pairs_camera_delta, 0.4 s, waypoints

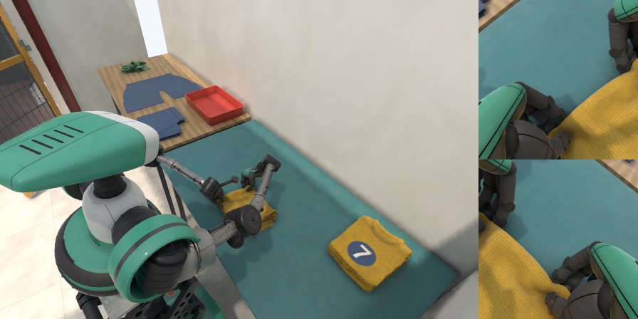R 42 140 1200, -5 84 53, -68 -42 60, 2, tips 19 43 122, 23 61 126, 3 59 126, -13 53 122, -28 54 109. L -80 183 1154, 23 74 63, 27 57 -77, 1, tips 19 -45 121, 25 -61 126, 4 -60 125, -12 -55 122, -28 -56 109. Base. Camera 1717, -2 -75 -66

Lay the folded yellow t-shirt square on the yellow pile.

R: position x=+2 y=+1 z=-3 rotation rx=-0.3 ry=+0.1 rz=+0.0 grip=-2 thumb thumb_x=+1 thumb_y=+27 thumb_z=-14 index index_x=-3 index_y=-24 index_z=-10 middle middle_x=+1 middle_y=-11 middle_z=-5 ring ring_x=+0 ring_y=-1 ring_z=+0 little little_x=+0 little_y=-1 little_z=+0 | L: position x=+1 y=+0 z=-2 rotation rx=-0.2 ry=-0.1 rz=+0.2 grip=-1 thumb thumb_x=+1 thumb_y=-24 thumb_z=-13 index index_x=-5 index_y=+22 index_z=-9 middle middle_x=+1 middle_y=+10 middle_z=-4 ring ring_x=+0 ring_y=+1 ring_z=+0 little little_x=+0 little_y=+1 little_z=+0 | base forward=+0 left=+0 turn_left=+0.0
